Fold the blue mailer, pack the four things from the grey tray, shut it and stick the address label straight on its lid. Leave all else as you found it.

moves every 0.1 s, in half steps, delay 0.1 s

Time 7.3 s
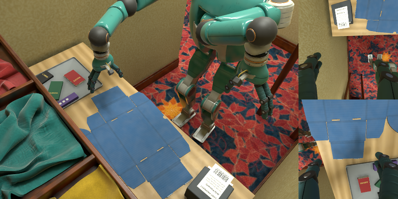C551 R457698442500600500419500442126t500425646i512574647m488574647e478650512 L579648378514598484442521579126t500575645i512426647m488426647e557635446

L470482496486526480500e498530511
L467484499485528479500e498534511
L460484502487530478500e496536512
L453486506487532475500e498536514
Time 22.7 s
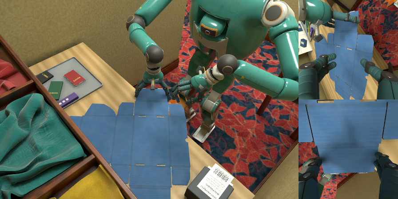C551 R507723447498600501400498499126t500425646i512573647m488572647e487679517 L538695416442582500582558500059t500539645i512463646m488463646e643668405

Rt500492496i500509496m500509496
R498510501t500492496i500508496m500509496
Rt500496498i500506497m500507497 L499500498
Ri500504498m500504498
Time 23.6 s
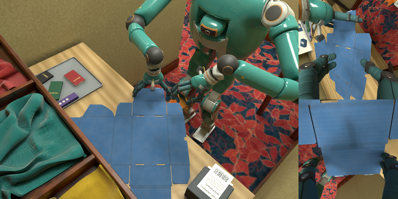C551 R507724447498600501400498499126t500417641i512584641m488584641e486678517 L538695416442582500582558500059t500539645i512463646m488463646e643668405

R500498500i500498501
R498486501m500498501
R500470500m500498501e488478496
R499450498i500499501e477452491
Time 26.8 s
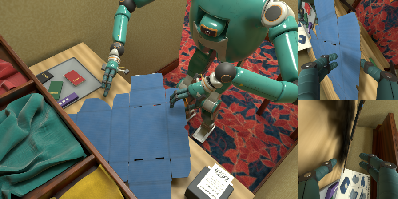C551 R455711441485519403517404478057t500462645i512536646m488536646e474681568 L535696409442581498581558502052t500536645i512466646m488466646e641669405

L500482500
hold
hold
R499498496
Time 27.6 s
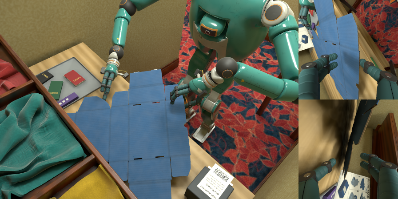C551 R455711433485518403518404479059t500461645i512537646m488537646e475682563 L535692409442582498582558502052t500535645i512466646m488466646e640667404

R501500437
R501500437 L500504500t500499500
R501500437 L500530500
R502500441 L500558500
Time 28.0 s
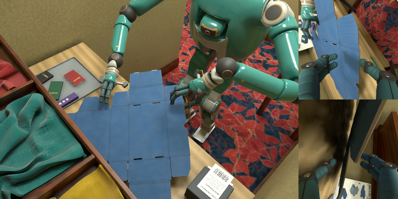C551 R455711419485518403517404479059t500461645i512537646m488537646e476683548 L535693409442581498581558501053t500536646i512466646m488466646e640667404

R502500463 L503570501
L501570502
L501570502
L501572502t500499499
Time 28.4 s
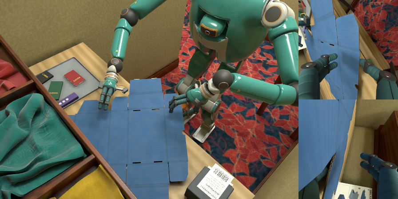C551 R455711412485518403518404479060t500461645i512537646m488537646e478683540 L535708409442582499582558501053t500536646i512466646m488466646e642673407

L503570501
Rt500501500 L509562499
L536528500502500499500
L560484501502502496500t500501500
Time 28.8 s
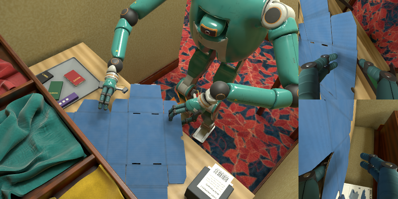C551 R455711412485518403517404479060t500461645i512537646m488537646e478683540 L537722409442582499582558502052t500535645i512466646m488466646e644680411

L548438500503502493500
L518416498502506492500
L485434481486516493500
L465468465466528496500
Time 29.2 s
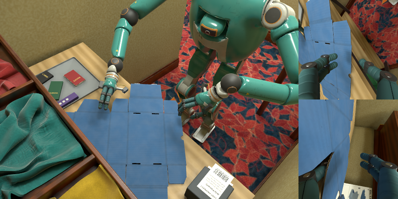C551 R455711412485518403517404479060t500461645i512537646m488537646e478683540 L545709408446584500584554498052t500535645i512466646m488466646e651672408

Rt500502500 L455490458457534500500
L453494454452536500500
L453496454452536500500
L453496454451536501500
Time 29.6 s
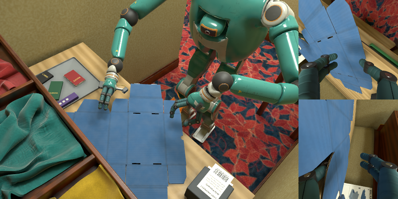C551 R455711412484518403517404479059t500461645i512537646m488537646e478683540 L535706398445583487579546460052t500535645i512466646m488466646e642668405

L453498454451536501500
L456498455451534501500
L455496453451534501500
L455498453451536501500
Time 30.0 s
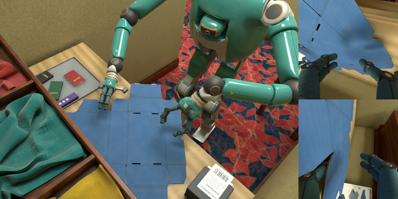C551 R455711412484518403517404479059t500462645i512537646m488537646e478683540 L525706388440575473564525427052t500535645i512466646m488466646e635667404

L458506458456532503500
L465518465463526503500
L481546479478516500500
Rt500500501 L496568493
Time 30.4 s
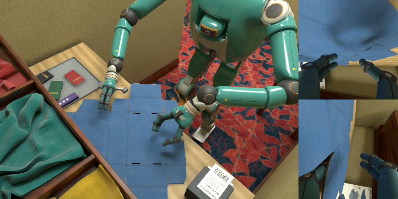C551 R455711412484518403517404479059t500462645i512537646m488537646e478683540 L516708379432565466545501411052t500535645i512466646m488466646e631667404

L502564499
L501544502
L501536502
Rt500502499 L501536502
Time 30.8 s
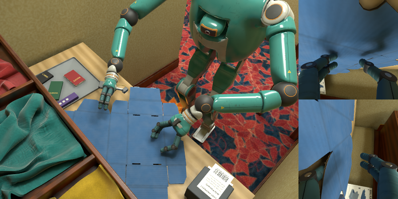C551 R455711412485518403517404479060t500460646i512537646m488537646e478683540 L516719379431565466544500410052t500535645i512467646m488466646e630673406

L503534498
Li500498502
Rt500504499 L506528498i500497503
hold
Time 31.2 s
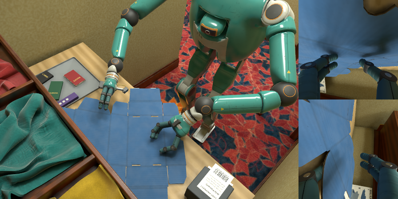C551 R455711412485518403517404479061t500459646i512537646m488537646e478683540 L515720379430564467544502410051t500535645i512468645m488466646e630674407

R498496497501498504500t500505499 Li500496503
R496480493501492523500 Li500495503
R499464491503486541500 Li500495503
R524460493503484551500t500505499 Li500494503
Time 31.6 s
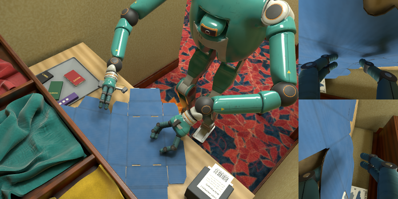C551 R455708412486517402529407480060t500460645i512537646m488537646e478683540 L515720379430564467544502410051t500535645i512468645m488466646e630674407

R549466499501484552500t500505500 Li500494503
R565476500501484552500e477464508 Li500494503
R568484501503484551500e476454499 Li500493504
R566484502504486553500
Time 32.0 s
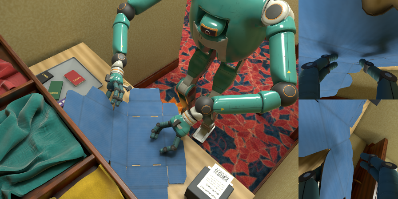C551 R466701412492514401565426484059t500461645i512537646m488537646e474676541 L515720379430564467544502410051t500535645i512468646m488466646e630674407

R563484501506488553500 Li500492503
R565490500509488549500 Li500492503
R570494501510488548500
R576500503510488548500 Li500491502
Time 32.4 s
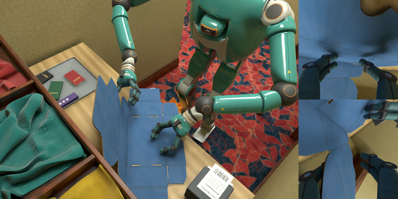C551 R479697413495515401590458489059t500462645i512537646m488537646e469663538 L516720379430564467544502410052t500535645i512467647m488466646e630674407

R579510503513488544500
R579520503513488542500t500503500 Li500491502
R574530504513488542500 Li500490502
R570540504513488542500e518476447
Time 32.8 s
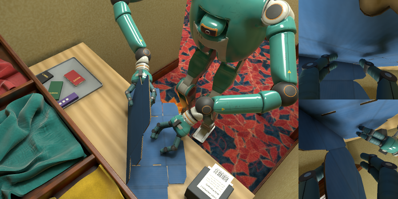C551 R496699414497522403599491495058t500462646i512537646m488537646e469652530 L516720379430564467544502410052t500535645i512467647m488466646e630674407

R565548505511490538500e522488447
R553548504507492524500e523506458
R540542502505496511500e518518473 Li500490502
R522526500t500502499
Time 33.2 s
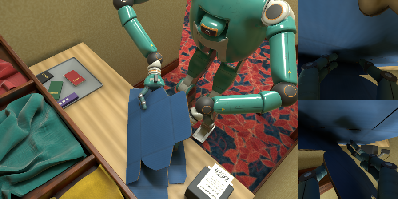C551 R509708415497527404599515501059t500461646i512537646m488537646e473650520 L516720379430564467544502410052t500535645i512466647m488466646e630674407

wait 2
Rt500507499 Li500490502
Rt500508500
Rt500509500 Li500489502
hold
Rt500510499
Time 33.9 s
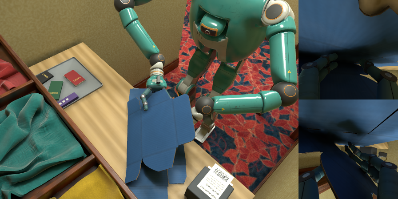C551 R510709415496527404599517501062t500458646i512537646m488537646e474651518 L516720379430564467544502410052t500535645i512466647m488466646e630674407

Rt500510499
Rt500511499
hold
Rt500511499
Rt500511499
Rt500512499 Li500488502
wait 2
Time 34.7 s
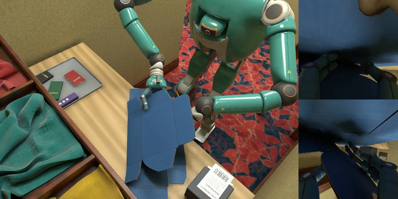C551 R510709415496527404599517501060t500460646i512537646m488537646e474651518 L516720379430564467544502410052t500535645i512466647m488466646e630674407

hold
hold
Rt500512498
hold
hold
Li500488502
hold
hold
hold
Rt500511499
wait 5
Li500487501
hold
hold
Li500488502
hold
hold
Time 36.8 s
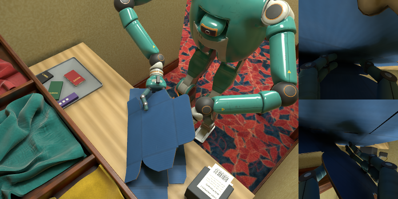C551 R510709415496527404599517501059t500462645i512537646m488537646e474651518 L516720379430564467544501410053t500535645i512465646m488466646e630674407

hold
Rt500511498 Li500488503
Li500489503
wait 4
Li500488503
R504508499
R489492498501500490500t500510499
R469474497498502482500
R455466496496506476500t500507499
R449466495495508474500t500502499
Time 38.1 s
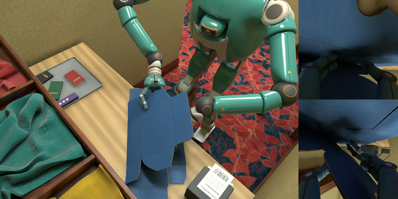C551 R507706414497527404599511500052t500468645i512537646m488537646e472650521 L516720379430564467544502410053t500535645i512465647m488466646e630674407

R445470493493508471500t500499500
R442476493491508468500t500496500e485510536
R438482493491510468500t500495501e490518535
R438488493491510465500t500494501e493528536
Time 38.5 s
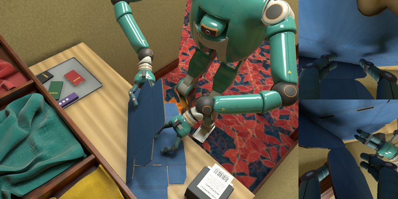C551 R496699414497522403599490494051t500469644i512537646m488537646e469650528 L516720379430564467544502410053t500535645i512465647m488466646e630674407

R436494494491508465500t500495501
R437504496491508465500t500496500 Li500489501
R441508505492508467500
R451510523495506470500
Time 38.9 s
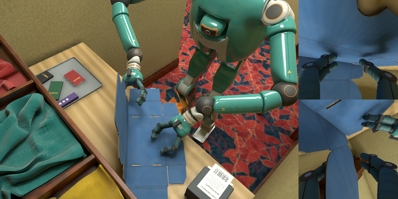C551 R483697413495517402593464489057t500463645i512537646m488537646e468658536 L516720379430564467544502410053t500535645i512465647m488466646e630674407

R470506556498504482500t500499500
R488504587e483490583
R498502602499500503500e484482592
R502502597501498504500e491484588
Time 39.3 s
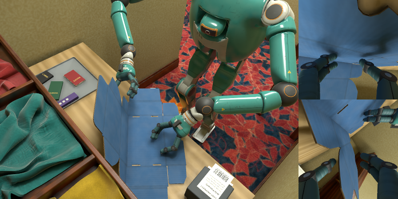C551 R476698425494515401586451487059t500461645i512537646m488537646e466661550 L516720378430564467544502410053t500535645i512465646m488466646e630674407

R501502557e498490554
R499500517e499498517
Re500502500
R498506497500500500500
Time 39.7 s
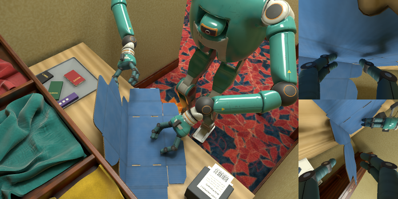C551 R476698438495515401587453488059t500461645i512537646m488537646e465659562 L516720379430564467544501410053t500535645i512465646m488466646e630674407

R498502497
R501504497502502499500t500504500i500496500m500496500 L502526503i500489502
R504504495513508491500t500510500i500495500m500495500e491456475 L506504508504496495500i500489503
R507504493528518484500t500505500 L510480515509490496500
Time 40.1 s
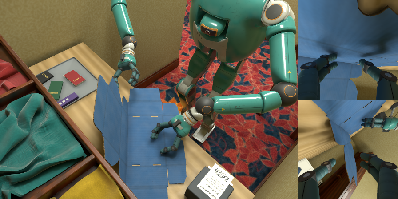C551 R477698438494516401587453487058t500462645i512537646m488537646e464659562 L516720378430564467544501410053t500535645i512465646m488466646e630674407

R509504492536524479500t500505500i500495500m500495500 L519468526519484500500
R513510494541524475500t500503500i500496500m500496500 L530474535532474501500i500506499
R514510493544526476500i500496500m500496500 L536488543540470500500i500510498
R513510491544528476500t500504500 L535494546544468502500
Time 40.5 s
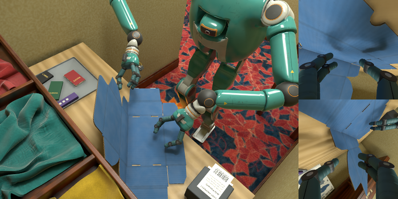C551 R478699437484540410575446463045t500469645i512531646m488531646e462642550 L520715384435569469555514418057t500535645i512456649m488466646e633673406

R514512488543528474500t500511498i500492499m500492499 L537496545544468502500e523504502
R514514486543526474500t500503500i500498500m500497500 L537494545543468503500i500502499e524504503
R517518482544526473500t500498500m500500501 L537494545543468503500e525506505
R519520478543528474500i500502501 L535494546543468503500
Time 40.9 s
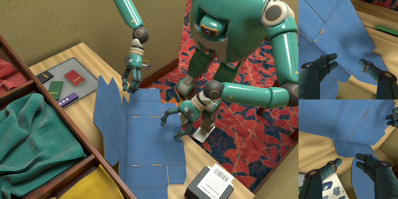C551 R481702435478569431555450433032t500477644i512525646m488525646e466626534 L528714394440577477572539442053t500535645i512465647m488466646e638674407

R523528473543528474500t500496501 L537498545544468502500
R525534469543528474500m500501500 L537496545544468502500
R527540465543528474500 L536494543542470501500
R526546464541526475500 L536494543542470501500
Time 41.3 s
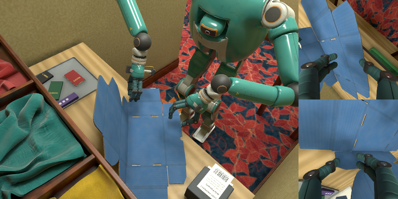C551 R485708429482590460530467411039t500471646i512527647m488528647e476621515 L536713404442581489581555477053t500535645i512465646m488466646e644676409

R524542467539524476500 L524508532533476502500
R518534473535522477500 L505528516
R513528480528520481500 L493538504
R507528488517514489500 L490546499
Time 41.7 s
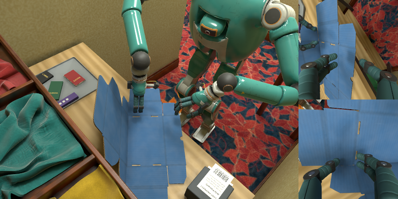C551 R491717423495599491509492401040t500471646i512527647m488528647e488633498 L541714411442581497581558503053t500535645i512465646m488466646e649679411

R502530496 L487548499
R498530501 L476534499
R497526499 L466516499
R497524499 L460508498
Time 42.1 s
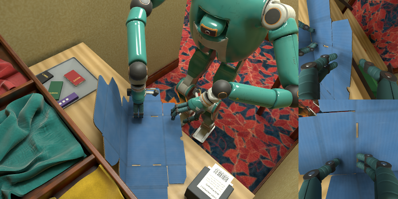C551 R492722422500600499503499400040t500471646i512527647m488528647e494640493 L538723411442582497581558503053t500535645i512465646m488466646e646684414

L460508498
L474506498
Rt500501500i500501500
L498500497
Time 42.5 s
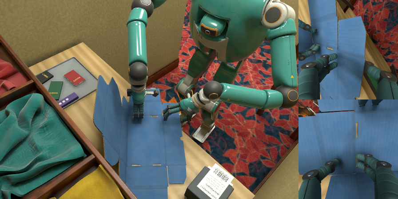C551 R492722422500600499503499400040t500470645i512527647m488527647e495641493 L531725411442582497582558503053t500536645i512465646m488466646e639686414

Rt500502501
Rt500500501
Rt500504500i500497500m500497500
Rt500507499i500495499m500494499 L498500497
Ri500494499 L497500495
Ri500496499
Rt500505500i500499500m500499500
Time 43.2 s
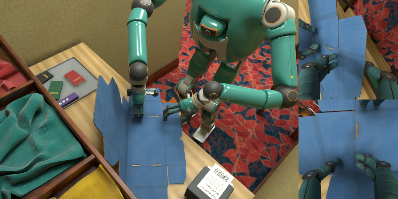C551 R492722422499600500503500400036t500471644i512524646m488524646e495641493 L531724411442582497581558503053t500536645i512465646m488466646e638686414

Rt500503500 Lt500499501
Rt500502500
Rt500501501i500501501m500501501 L499492498502500499500
L501474497503502498500t500498500
Rt500500501i500502501m500502500 L493456490506504494500
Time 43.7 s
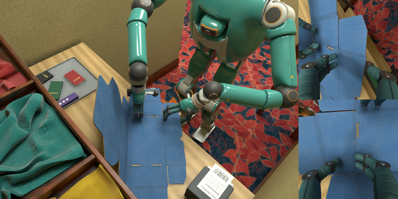C551 R492722422500600500503500400035t500471644i512523645m488524646e495641493 L531724411442582498582558503054t500537646i512465646m488466646e638685413

L483444482506504484500
L471442474509504477500t500497499
Ri500502501 L460446464511506476500t500496499
L451456458511506476500t500495499
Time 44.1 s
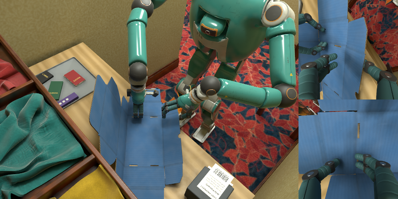C551 R492722422499600499503499400036t500472644i512524646m488525646e495641493 L528713408451587503587549504055t500538646i512465646m488466646e630678409

R501522504500498500500 L445466457509504477500t500494499
L440476456508504476500
L434488458505502475500t500493499
L432504466503500479500t500493499
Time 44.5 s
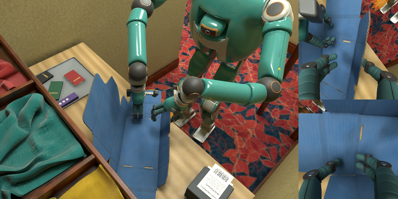C551 R491722421499600499503499400036t500473644i512527646m488526646e495641493 L518706399467594511594533504055t500538646i512465646m488466646e608667407

L431518479501500483500t500492499
Ri500501500m500502500 L437528489498500489500
L451532494497500495500t500493499
L471526495
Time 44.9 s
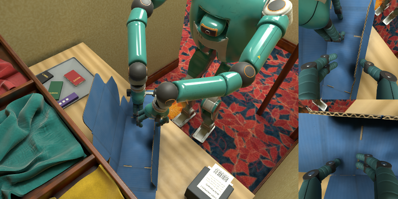C551 R491722421499600499503499400036t500474644i512527646m488526646e495641493 L504708394479597514598520504053t500535645i512465646m488466646e585657416

Ri500499500 L485516496
Rt500499501i500498500m500498500
Rt500500501i500497500m500497500
Rt500501501 Lt500497500
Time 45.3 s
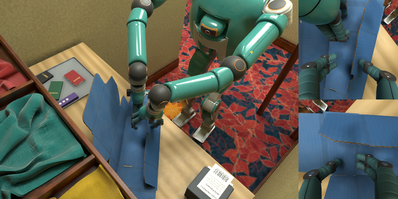C551 R491722422499600499503499400036t500474644i512528646m488527646e495641493 L501711394480597513598520504051t500534645i512465646m488466646e579655420

Rt500500501
Ri500496501m500498500 Lt500498500
Rt500498501
Ri500497501m500499500 Lt500498500
Rt500498501
Ri500500501m500501500 Lt500499500
Rt500498501
hold
Rm500501500 Lt500499500
Rt500497501
hold
Lt500499500
Lt500499500
Lt500500501
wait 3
Lt500500499
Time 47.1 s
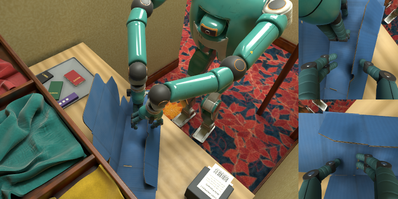C551 R492722421499600498503498400036t500474644i512527646m488527647e495641493 L501711393480597513598520504052t500535646i512465646m488466646e579655420

hold
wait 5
Lt500499501
hold
hold
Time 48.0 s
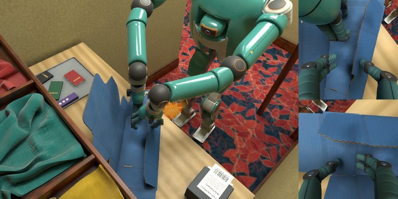C551 R492722421499600498503498400036t500474644i512527646m488527647e495641493 L501711393480597513598520504053t500536645i512465646m488466646e579655420

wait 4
R503522505 L502508499 B501500500
R508522509 L505508504 B504499500
R513522513e493496507 L512508507 B507499500
R517522518e490490507 L515508512 B510498500
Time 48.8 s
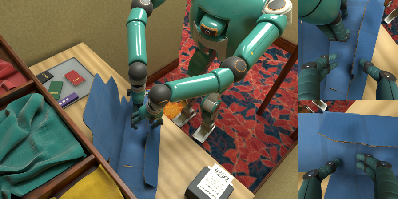C551 R492722421499600498503498400036t500474644i512527646m488527647e494641493 L501711394480597512598520504052t500535646i512465646m488466646e580656418

R520522520 L519508514 B512498500
R520522520 L518508512 B511498500
R517522518 L514506510 B510498500
R512522514 L511506509 B507499500
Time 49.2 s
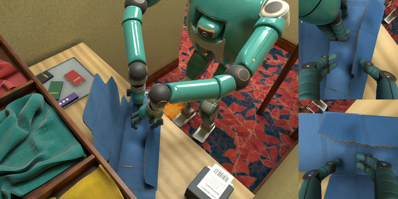C551 R492722421500600498503498400036t500474644i512526646m488527647e488637492 L501711393480597512598520504052t500535646i512465646m488466646e582660412

R507522510 Lt500500499
hold
L502506499
hold
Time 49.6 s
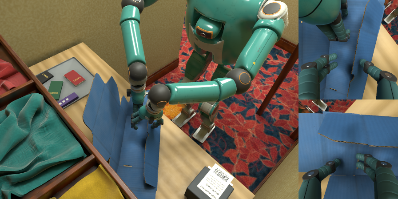C551 R492722421499600498503498400036t500473644i512526646m488527647e486636491 L501711393480597512598520504053t500536645i512465646m488466646e583661410

hold
R500512500 L508488490500512500500t500501501i500502500m500502500
R499522503 L518476481500522500500i500505500m500505500
R499524503 L530478473497516499500
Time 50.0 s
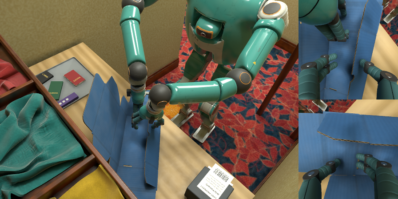C551 R492722421500600499503499400036t500473644i512526646m488527647e486637491 L502710393481597513598520500053t500536645i512466646m488466646e583661409

L541492468493506497500i500505500m500505500
L543502464490500492500t500499500i500505500m500505500
L537508459490498488500i500505500m500505500
Rt500499501 L528508455490498485500i500505500m500505500
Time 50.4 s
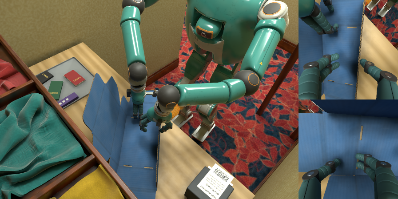C551 R492722421500600499503499400037t500473644i512526646m488527647e486637491 L510707386484598510598517493048t500537646i512471646m488472646e589659406

L520510453491498482500i500505500m500504500
Ri500501500 L513512451491498482500i500505500m500504500
L505510453491500482500i500505500m500504500
L502506470i500505500m500504500
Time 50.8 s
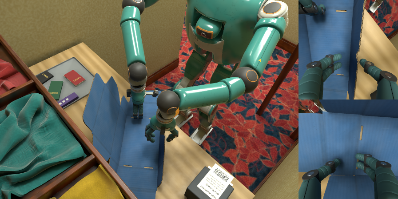C551 R492722421500600499503499400037t500473644i512526646m488527647e486637491 L516709376496600503600504494043t500537646i512477646m488477646e585655407

Rt500500501i500500501m500499500 L501502490498500497500i500505500m500504500
Rt500501501i500499501 L501502497i500505500m500504500
Rm500498500 Li500505500m500504500
Li500505500m500504500
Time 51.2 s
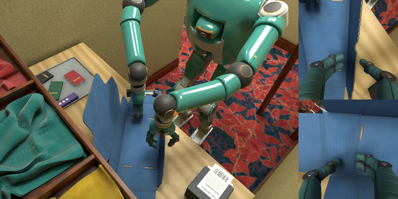C551 R492722421499600499503499400036t500473644i512526645m488526646e486637491 L516709373500600500600500493038t500537646i512483646m488481646e581653409

Rt500500501m500500499 Li500505500m500504500
Rt500499501i500500501m500501500 Li500505500m500504500
Li500505500m500504500
Li500505500m500504500
